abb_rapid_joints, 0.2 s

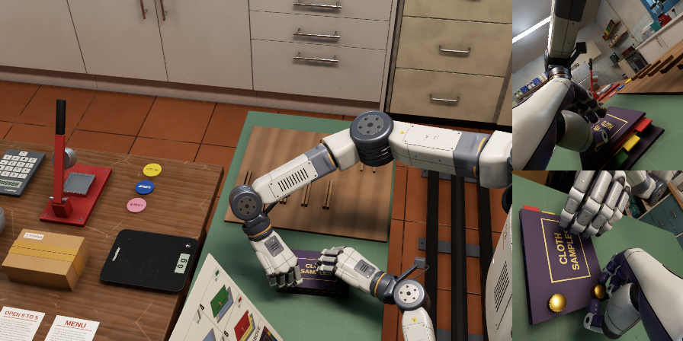R joints 77 24 -97 56 122 -88 -116, 551 -141 25, 0 1 -100, -80 60 1, 13, tips 17 27 106, 17 67 108, 6 44 74, -10 41 66, -22 39 59. L joints 17 4 -72 101 -52 -53 67, 444 -179 49, 64 -30 -71, -64 31 -70, 14, tips 15 -33 124, 21 -62 126, 4 -62 125, -12 -63 122, -28 -65 109. Torso joints 687. Base. Camera 378 761 1304, 17 -69 -71, -98 -20 -4
T_ROB_R: MoveAbsJ [76.9,24.2,-97.2,56.4,121.9,-87.7,-115.9], vmax, fine, tool0;
T_ROB_R: g_MoveTo 13.3;
T_ROB_R: Set_thumb [17.0,27.1,106.4];
T_ROB_R: Set_index [17.2,67.1,108.0];
T_ROB_R: Set_middle [5.8,43.6,73.8];
T_ROB_R: Set_ring [-10.2,40.7,66.1];
T_ROB_R: Set_little [-21.7,39.4,59.2];
T_ROB_L: MoveAbsJ [16.8,4.0,-71.9,101.5,-51.8,-53.3,67.2], vmax, fine, tool0;
T_ROB_L: g_MoveTo 13.7;
T_ROB_L: Set_thumb [15.0,-33.5,123.8];
T_ROB_L: Set_index [21.0,-62.4,125.8];
T_ROB_L: Set_middle [4.1,-61.9,125.3];
T_ROB_L: Set_ring [-12.5,-63.1,121.7];
T_ROB_L: Set_little [-27.5,-64.6,109.2];
Set_torso [687.3];
Set_base [0.0,0.0,0.0];

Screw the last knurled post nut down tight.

T_ROB_R: MoveAbsJ [78.8,15.8,-101.8,49.0,116.4,-99.3,-138.1], vmax, fine, tool0;
T_ROB_R: g_MoveTo 13.2;
T_ROB_R: Set_thumb [17.0,26.4,106.2];
T_ROB_R: Set_index [16.8,66.1,108.1];
T_ROB_R: Set_middle [5.7,43.8,73.9];
T_ROB_R: Set_ring [-10.2,40.7,66.2];
T_ROB_R: Set_little [-21.5,39.6,59.5];
T_ROB_L: MoveAbsJ [16.7,4.0,-72.0,100.1,-51.9,-52.9,67.8], vmax, fine, tool0;
T_ROB_L: g_MoveTo 41.3;
T_ROB_L: Set_thumb [13.9,-5.5,125.9];
T_ROB_L: Set_index [21.0,-62.6,125.9];
T_ROB_L: Set_ring [-12.5,-63.7,121.8];
Set_torso [686.4];
Set_base [0.0,-0.1,0.0];
